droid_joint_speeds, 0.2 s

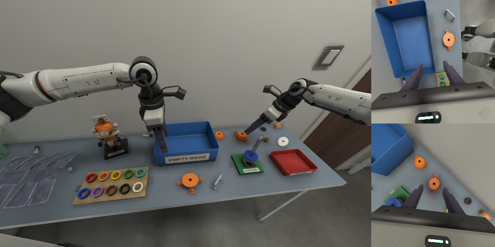R joints 96 24 -113 44 -56 64 -43, 680 -197 102, 20 31 -93, 83 -56 -1, 65. L joints 98 45 -89 108 -82 89 -7, 442 168 168, 3 -8 -100, -94 -34 0, 67. Torso joints 345. Base. Head 13 40. Camera 153 19 523, 75 17 -64, 23 -97 0

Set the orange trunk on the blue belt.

[-0.22, -0.28, -0.03, -0.25, -0.05, -0.37, 0.50, 0.49, 0.07, 0.55, 0.02, 0.20, 0.03, 0.30, -0.33, 0.47, 0.000, 0.000, 0.000, 0.00, 0.00, 0.00]
